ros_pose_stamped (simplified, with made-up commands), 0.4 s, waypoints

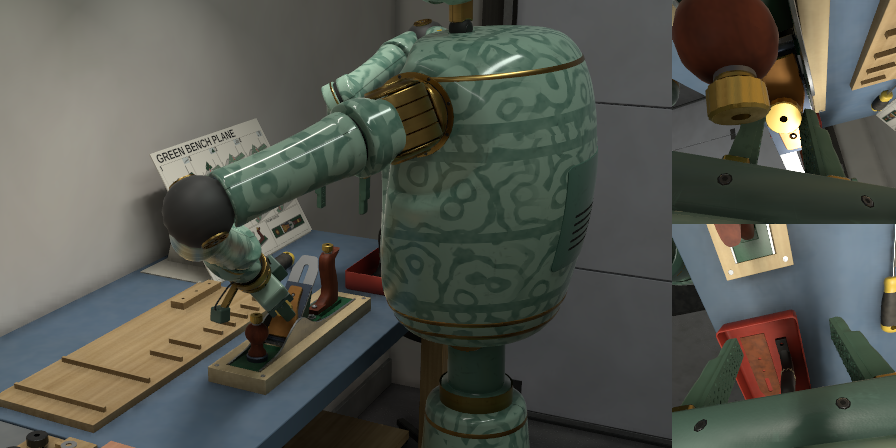R 374 -177 1073, 1 1 -100, 100 1 1, 80. L 346 116 969, -1 -71 -70, 86 -36 36, 31. Base. Camera -453 1501 1616, 43 -85 -30, -89 -45 0
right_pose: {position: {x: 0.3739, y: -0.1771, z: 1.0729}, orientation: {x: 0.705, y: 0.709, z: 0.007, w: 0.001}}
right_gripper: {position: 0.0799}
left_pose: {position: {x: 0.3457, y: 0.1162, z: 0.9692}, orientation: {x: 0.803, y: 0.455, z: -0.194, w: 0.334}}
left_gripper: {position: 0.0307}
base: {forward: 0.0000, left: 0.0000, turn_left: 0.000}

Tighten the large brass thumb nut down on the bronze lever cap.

right_pose: {position: {x: 0.3741, y: -0.1775, z: 1.0732}, orientation: {x: 0.705, y: 0.709, z: 0.007, w: 0.001}}
left_pose: {position: {x: 0.3457, y: 0.1164, z: 0.9693}, orientation: {x: 0.721, y: 0.573, z: -0.244, w: 0.305}}
left_gripper: {position: 0.0457}
